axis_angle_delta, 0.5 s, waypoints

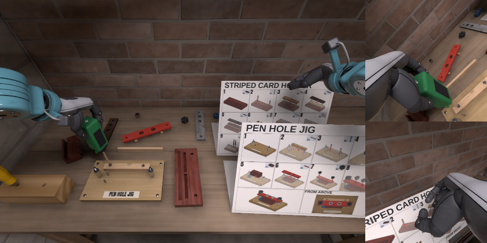R 562 -331 1174, 54 45 -71, 64 -77 0, 7, tips 17 31 107, 18 63 108, 6 43 74. L 444 258 1094, 0 -3 -100, -99 12 -1, 34, tips 2 -21 123, 21 -67 125, 5 -72 125. Base. Head 0 45. Camera 126 0 1442, 71 0 -70, 0 -100 0

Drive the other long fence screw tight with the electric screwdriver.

right position: 0.0 0.0 0.0; gripper: 0.7; thumb: 0.0 0.0 0.0; index: 0.0 0.0 0.0; middle: 0.0 0.0 0.0
left position: 0.0 0.0 -0.3; gripper: 2.0; thumb: 1.1 -4.2 -1.6; index: -0.1 2.6 -1.1; middle: 0.0 1.6 -0.6
base: 0.0 0.0 0.0
